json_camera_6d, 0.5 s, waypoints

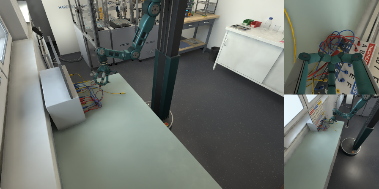R -310 -69 1135, -20 97 -16, -56 -25 -79, 1, tips 0 -10 137, 5 3 133, -9 5 137. Base. Camera 792, 2 -76 -64
{"arm": {"position": [-0.310, -0.069, 1.135], "rotation": [0.804, 0.070, -0.590, -0.559, -0.249, -0.791], "gripper": 0.001, "thumb": [0.000, -0.010, 0.137], "index": [0.005, 0.003, 0.133], "middle": [-0.009, 0.005, 0.137]}, "base": [0.000, 0.000, 0.000]}

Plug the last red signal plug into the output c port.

{"arm": {"position": [-0.335, -0.052, 1.047], "rotation": [0.224, 0.112, -0.968, -0.847, -0.470, -0.250], "gripper": 0.000, "thumb": [0.000, 0.001, 0.129], "index": [-0.003, -0.001, 0.127], "middle": [0.004, -0.003, 0.126]}, "base": [0.000, 0.000, -0.001]}
